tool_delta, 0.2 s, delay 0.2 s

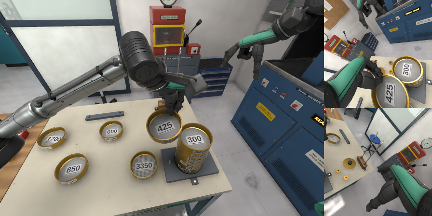R 275 214 439, 1 100 -1, -64 1 77, 96, tips 15 -12 123, 24 105 124, 6 106 125, -10 40 66, -21 39 60. L 38 282 297, 2 100 0, -57 1 -82, 0, tips 15 -40 124, 24 -53 125, 6 -53 125, -10 -43 56, -22 -42 50. Base. Camera 1321, 1 67 74, 100 -2 0

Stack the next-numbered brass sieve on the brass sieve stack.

R500500500500500500500t500500500i500500500m499500500r500500500l500499501 L574455489500500500500t502484494i498507497m499508496r500501500l500500500 B500500500
